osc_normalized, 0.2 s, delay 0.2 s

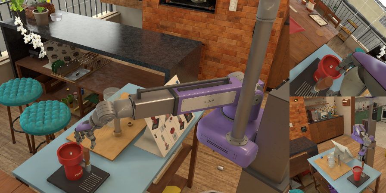R 409 619 257, 0 0 -100, 95 30 0, 53, tips 15 14 122, 21 82 123, 4 82 123, -13 82 119, -27 84 106. Base. Camera -422 1083 1096, 60 -59 -54, -70 -72 1

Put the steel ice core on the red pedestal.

[0.178, -0.210, 0.068, -0.003, 0.001, 0.184, -0.18, 0.000, 0.000, 0.000, 0.000, 0.000, 0.000, 0.000, 0.000, 0.000, 0.000, 0.000, 0.000, 0.000, 0.000, 0.000, 0.000, 0.000, 0.000]
